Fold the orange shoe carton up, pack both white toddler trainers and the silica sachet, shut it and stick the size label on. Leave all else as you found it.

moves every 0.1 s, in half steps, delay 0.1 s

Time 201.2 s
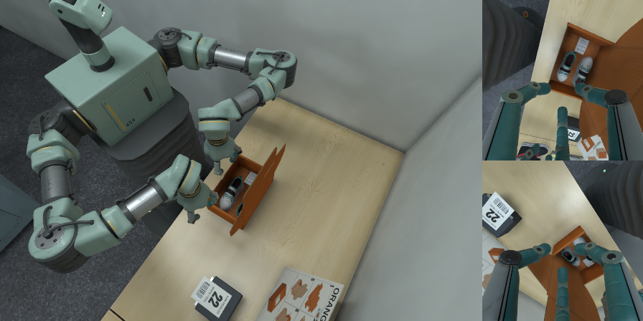C562 R459708320500600500521500598044t500470647i526515647m474515647e402642279 L476708358500600500595500532044t500530646i526485646m474485646e521657410

R499446504e504452501 L497446501e500452500
R497458501e503462499 L497458501e500464500
R497474501 L497474501
hold
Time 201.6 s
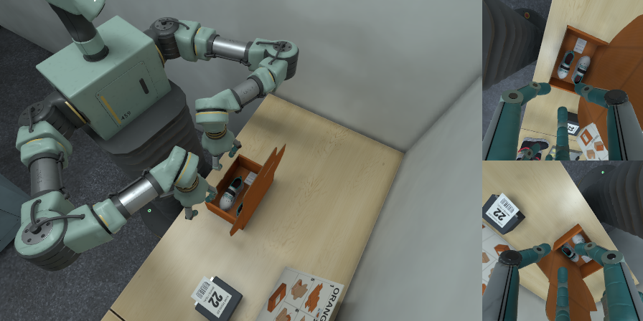C562 R459701320500600500521500598044t500470647i526515647m474515647e402636279 L476701358500600500595500532044t500530646i526485646m474485646e521650410

hold
hold
hold
hold
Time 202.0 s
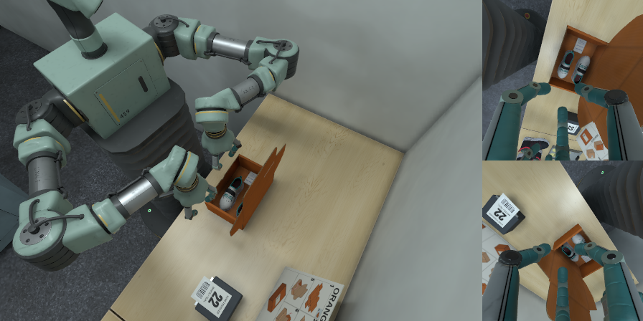C562 R459700320500600500521500598044t500470647i526515647m474515647e402635279 L476700358500600500595500532044t500530646i526485646m474485646e521649410

hold
B499498502
B494489510
B486475521
B479462531
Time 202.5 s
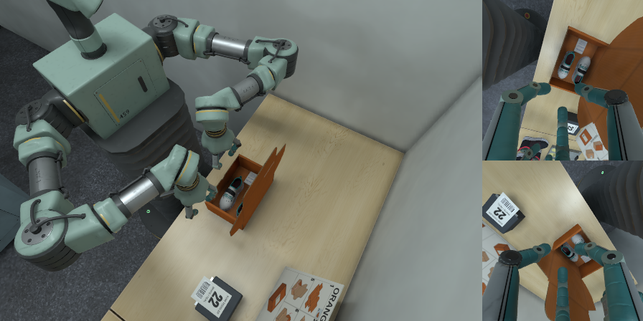C562 R459701321499600500518500598044t500470647i526515647m474515647e401634278 L474701359499600500594501535044t500530646i526485646m474485646e515649412

B476455537
B475453539
B477457535
B482467527
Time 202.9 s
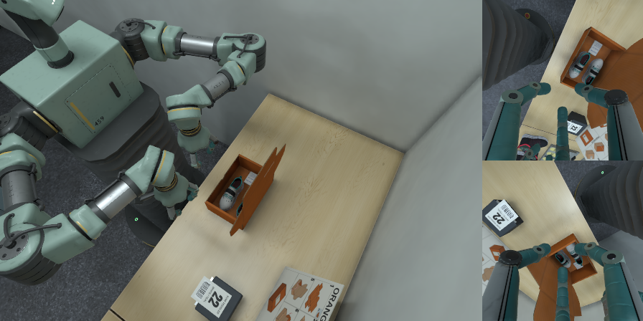C562 R443700319500600500507500600044t500470647i526515647m474515647e394634271 L454699359501600501590499544044t500530646i526485646m474485646e494649417

L517502506499500502500 B491482516
hold
hold
hold
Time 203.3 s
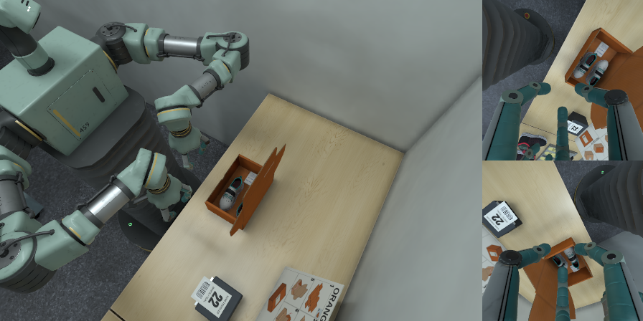C562 R443700319500600500504500600044t500470647i526515647m474515647e395635271 L453700359500600501588500547044t500530646i526485646m474485646e489650420

hold
hold
hold
hold
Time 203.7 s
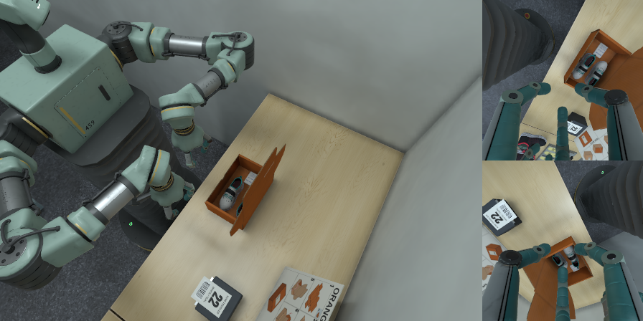C562 R442700320500600500504500600044t500470647i526515647m474515647e394634270 L453700360500600500588500547044t500530646i526485646m474485646e489649419

hold
hold
hold
hold
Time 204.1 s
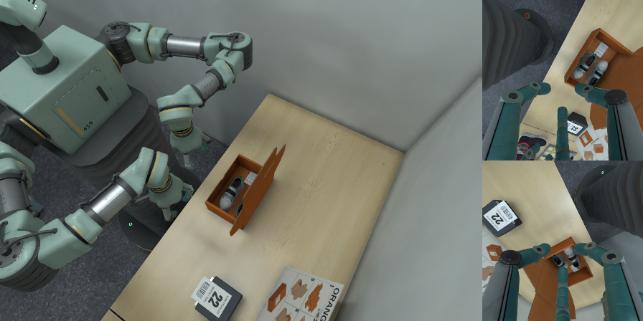C562 R443700320499600500504500600044t500470647i526515647m474515647e394635270 L454700360500600500588500547044t500530646i526485646m474485646e489649419

hold
hold
R509532516505500493500t500509500i492496500m508495500 L539482493t500496500i496502500m504503500
R527570531509500488500t500513500i489494500m511494500 L584466486
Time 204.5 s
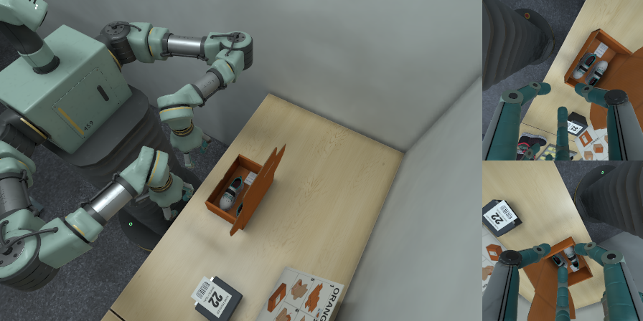C562 R443700320500600500504500600044t500470647i526515647m474515647e394634270 L453700360500600500588500547044t500530646i526485646m474485646e489649419

R539598546512498483500t500513500i489494500m511494500 L622452481501498503500t500496500
R544606550513498481500t500513499i489493499m511493499 L631448480t500499500e502490513
R541606551513498481500t500504498i495497498m505497498 L633448480t500495499i493504498m507504498e499486502
R539606550513500481500t500511495i486492493m514492493 L627450478499500502500t500499500i498501500m502501500e498488489
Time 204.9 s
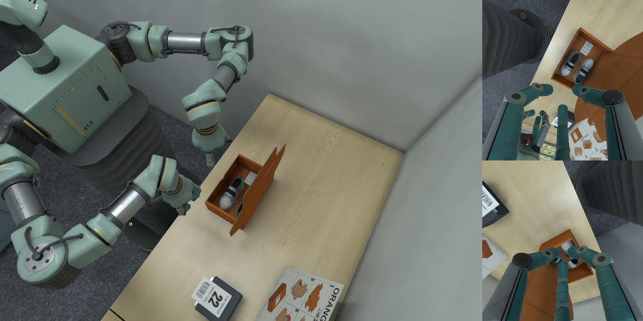C562 R450716327508599507503493600014t500486647i514508647m487508647e397648271 L473693356499600501588501548035t500526646i522487646m478488646e489647423

R539606546513500481500t500502500i497499500m502499500 L624462469t500494498i493504497m508504497e495494466
R539608540512500483500t500508497i490495495m510494495 L621476455500500500500t500500501i502499501m498498501e490506445
R540610530t500513493i484491489m516491489 L619496441e484520415
R540608519t500499501i501500501m500500501 L612510437
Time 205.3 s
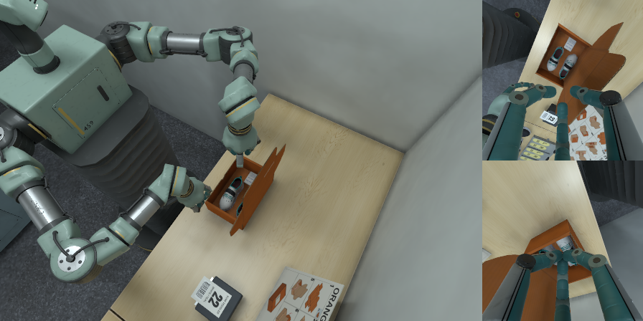C562 R457734335517597514502485599000t500492644i507504644m493504644e399667274 L494687350497600501588502548026t500522646i518490645m483490645e489645419

R528576510t500500501i499499500m501500500 L578512454
R513540505t500497502i503502503m497502503 L539508476
Rt500500501i500500501m501500500 Lm499500500
Rt500499501i501501502m498501502
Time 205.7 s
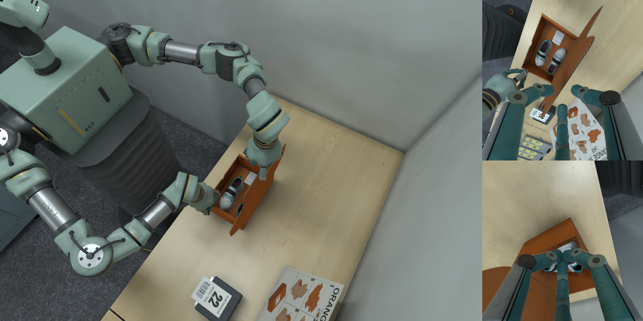C562 R462747336519597515502484599003t500490646i508505646m492504645e401679279 L507689343497600502588502548032t500524647i521488646m480488646e486648407

Rt500504499i496498498m504498498
Rt500499500i501501501m499501501
R498510499 L497510501t500498499i498501499m502501499
R500528500 L496528501t500492497i491505496m509505496
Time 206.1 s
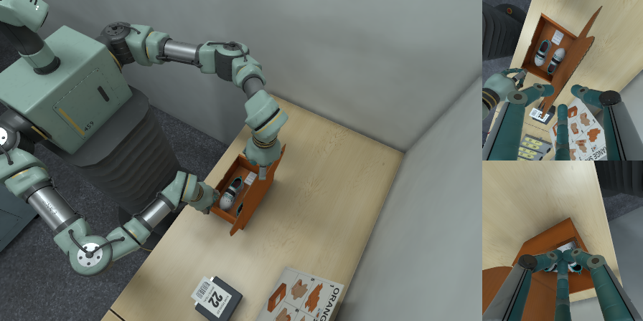C562 R462747337519597515502484599002t500491646i508505646m492504646e401679279 L507689343498600501588501548032t500524647i521488646m479488646e486648407

R498538499 L492546504499500497500t500498499i498501499m502501499
R497534501 L490556505t500493497i491505496m509505496
R497520501 L490548505t500501502i502499503m498499503
Lt500499502i500500503m500500503
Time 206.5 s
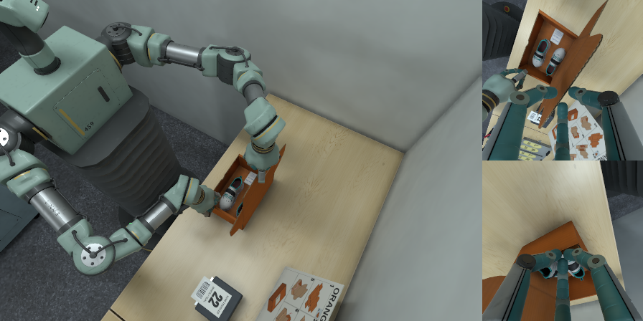C562 R462752336519597515502484599004t500490646i508505646m492505646e400682280 L506697343499600501588501548018t500518644i514492644m485491644e486653408

Lt500500502i501499503m499500503
Lt500496501i497502501m503502501
Ri503501502 Lt500495500i495503500m505503500
Lt500495500i495503500m505503500
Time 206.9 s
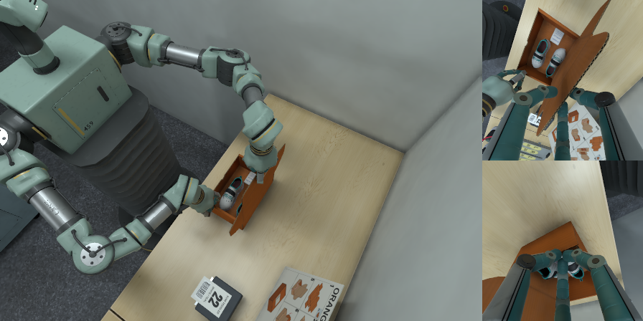C562 R462753337519597515501484599003t500490646i507505645m491505646e400683280 L506699343499600501588501548016t500516647i514492647m486492647e487656409

Ri504501503 Lt500494500i495503500m505503500
L497498501t500495500i495503500m505503500
Ri505501503 Lt500495500i495503500m505503500
Ri505501503 Lt500494499i499501499m506503499
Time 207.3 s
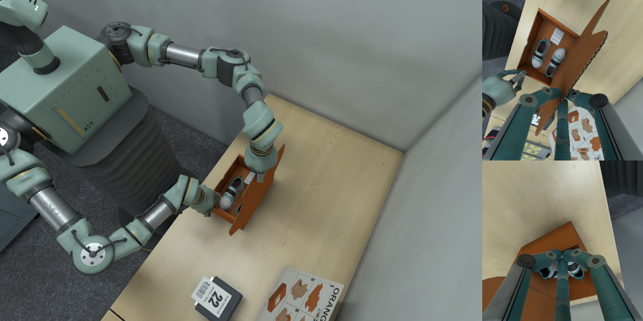C562 R462753337519597515501484599003t500490646i507505645m491505646e400683280 L506699343499600501588501548006t500511647i510494647m490495647e487656409

Lt500494499m501500499
Ri506502503 Lt500492496i489506494m510505494
Ri506502504 Lt500485490i477513485m520511485
Lt500478484i468518475m529517475
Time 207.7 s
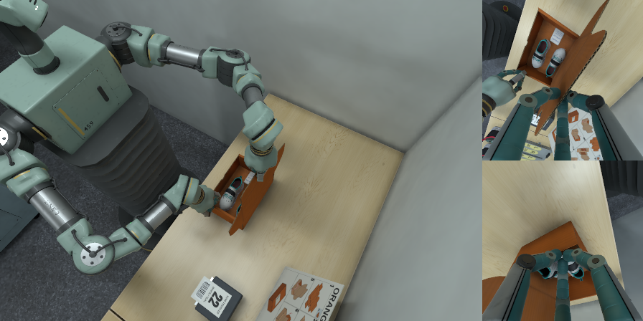C562 R462753337519597515501484599004t500490646i507505645m491505646e400683280 L506700343499600501588501548001t500507647i510494647m493496647e487656409

Ri506502504 L490498505495502492500t500478484i469518474
L475498516487502478500
Ri507502504 L459498525479500465500
L447502534472500454500
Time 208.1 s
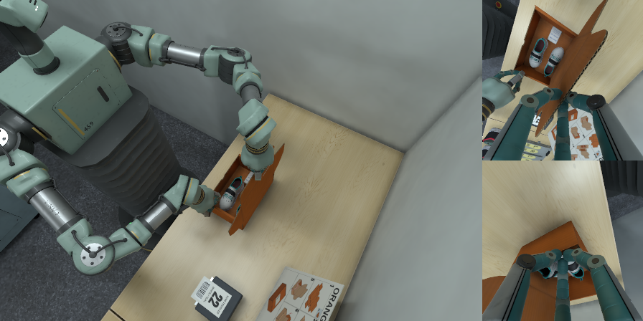C562 R462752336519597515501484599004t500490646i508505646m491505646e400683280 L503700345509599495588494547000t500506645i508495647m495497645e488658416

L441506538468500448500e506554587
L442512536466500447500
Ri508502504 L450516531465500445500
L461524524465500445500
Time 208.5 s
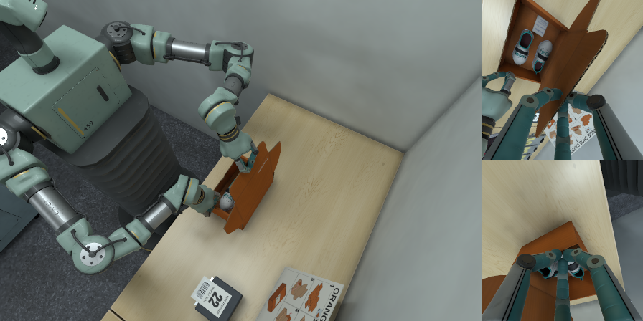C562 R462752337519597515502484599004t500490646i508505646m491505646e400683280 L495701350538589477584477550000t500506645i508495646m494498646e489667429

L469530521465500445500
L472540518466500447500
Ri509503504 L477550515468500448500
L483560513469500450500
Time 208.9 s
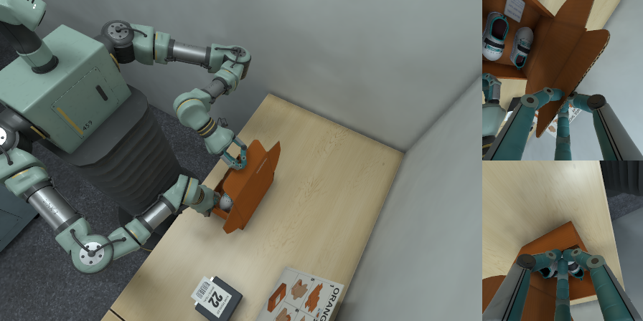C562 R462752336519597515501484599003t500490646i507504646m491505646e400683280 L491704353561570462575464555000t500507646i508496646m494498645e487676435

Ri510503505 L488566509471500451500
L496566505472500456500
Ri510503505 L499564502476500459500
L502556501482500468500t500479486
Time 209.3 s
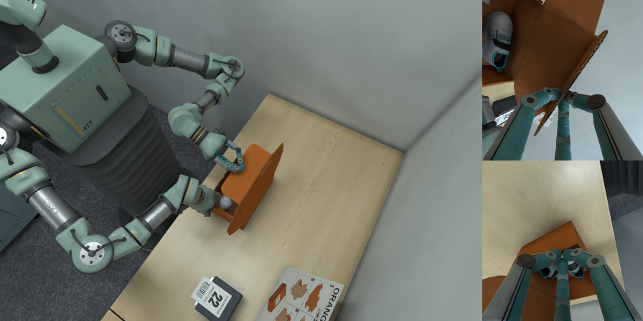C562 R462752337519597515502484599004t500490646i508505646m491505646e400683280 L490712353577542452564456563000t500507645i509495647m494498645e480693441

L503544499489500479500
Ri510504504 L502518501501500498500
L499488504517498523500e503494491
Ri511504504 L499462504527498542500
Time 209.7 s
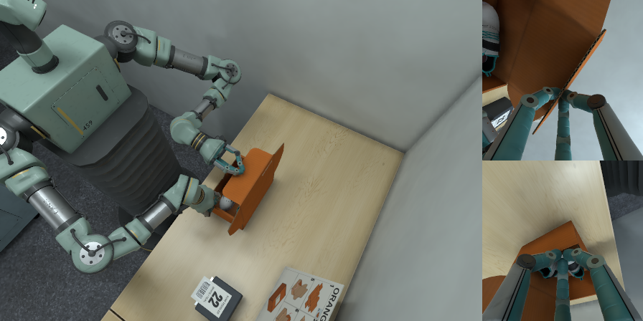C562 R462752336519597515502484599004t500490646i508505646m491505646e400683280 L490716353581530449559453566000t500507645i510495648m494499645e477698444

Ri511504505 L503446499534500553500
L508444496535502551500i469518474m527514477
L506458496525502537500t500488492i479512484m518508487
Lt500504499i497502495m500498497
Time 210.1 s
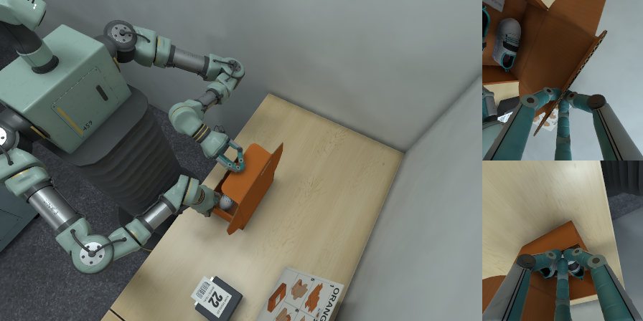C562 R462752336519597515502484599004t500490646i509505646m491505646e400683280 L490708353568561458571460558000t500506645i508495647m494498645e481690438

L498492499505500508500t500514501i509495499m488492501
Lt500514502i511494500m488491502
L497496501t500513502i511493501m489492503
Lt500505501i506497501
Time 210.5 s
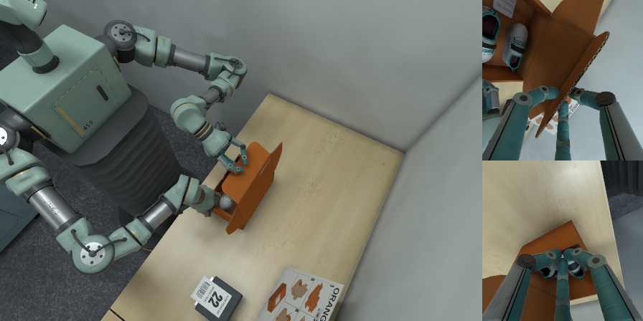C562 R462752336519597515501484599004t500490646i509505646m491505646e400682280 L490708353565564460573462557020t500519646i516491646m485492646e482689437

Lt500501500i501499500
R496504501t500494500i516507504m495503500 L497494501501500503500t500501500i501500500m498498500
R496490501t500486500i525512503m487507500 L495482502505500508500
R494472498t500486500i529515502m487507500 L490466505511500517500t500504500i503498500m496497500
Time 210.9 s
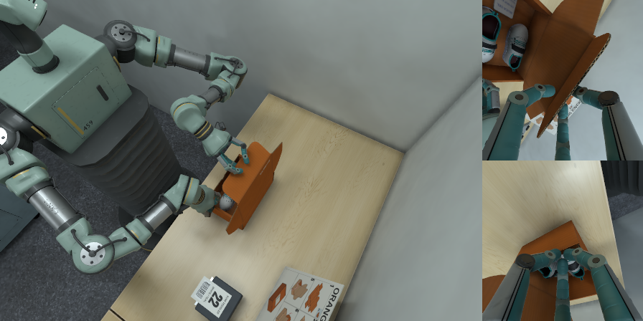C562 R462752336519597515502484599014t500484646i513507647m488507646e400682280 L490707353564566460574462556029t500523647i520489646m481489647e483688437

R487448489i527515501 L482456508514500520500t500503500m497498500
R481430476i510506499 L474454512515500523500
R476420466i492497498 L471456515515500523500
R474424467i486494498 L471460515513500522500
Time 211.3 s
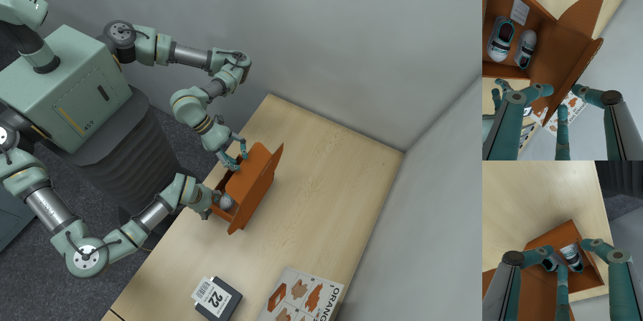C562 R461744334519597515502484599045t500475646i537519648m478512646e399678278 L488701355557575465577467554035t500526647i522487646m478487647e486679434

R481446476i488495499 L479470511509500516500
hold
hold
Ri498499500
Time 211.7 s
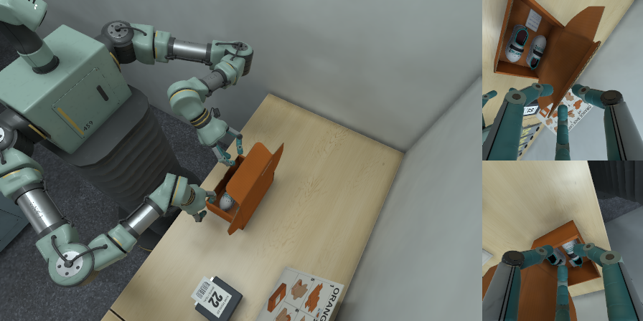C562 R458736330519597515502484599036t500475646i524514647m478513646e396671273 L485697357550581469580471552035t500526647i522487646m478487647e489669433

hold
hold
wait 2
L496496501
hold
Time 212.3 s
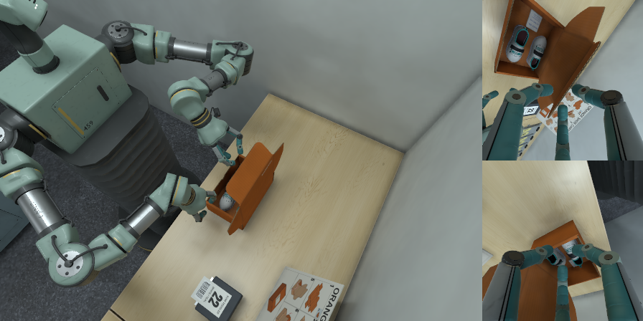C562 R458736330519597515502484599035t500475646i522513647m478513646e396670273 L485697357550581469580471552035t500526647i522487646m478487647e489669433

hold
R508478484501500504500 L520500537510500514500
R517460466500500511500 L547504575518500528500
R527444450501500515500 L570506604524500541500e492500604
R529440449502500518500 L577508615527500544500e490494598
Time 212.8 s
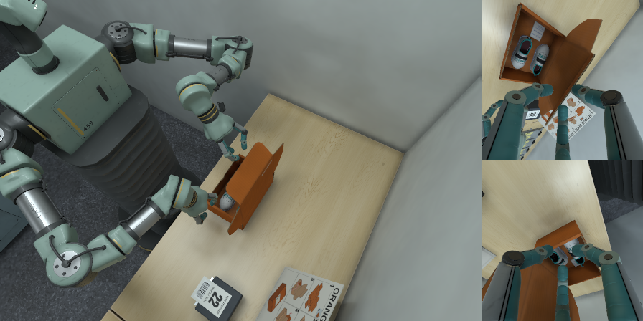C562 R460733326516598515502484599035t500475646i522513647m478513646e397668272 L489698364542587474582475551035t500526647i522487646m478487647e489668439

R529438449501500520500 L577510615528500546500e489490583
R528438446501498520500 L577508615528500544500e490482569
R526438446502498518500 L576508613527500544500
R527438444502498518500 L575508608527500544500
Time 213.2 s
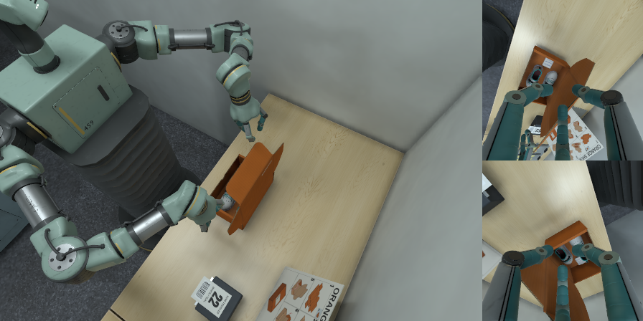C562 R465723318504599516504484599035t500475646i522513647m478513646e400659273 L502701384518598489587489548035t500526647i522487646m478487647e487666454

R526438446502500518500 L575516581522500540500
R530442447500500517500 L576522543517500536500
R544464461500500513500 L577534488509500529500
R560486475 L575542440503498522500
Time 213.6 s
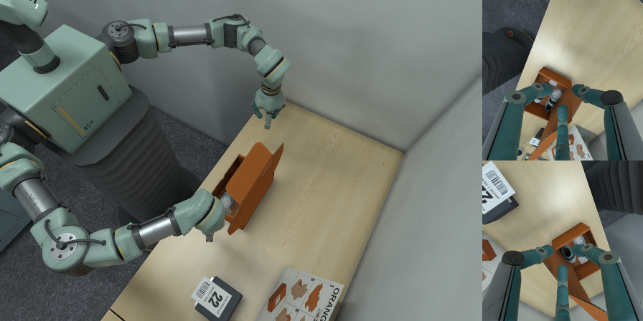C562 R471713308493598517505483598035t500475646i522513647m478513646e406651279 L517705396492600501588506547035t500526647i522487646m478487647e488663454

R567504486 L571546417498498516500
R567508490 L564546411495498513500
R551508495 L547536430497498509500
R528502500 L522522457
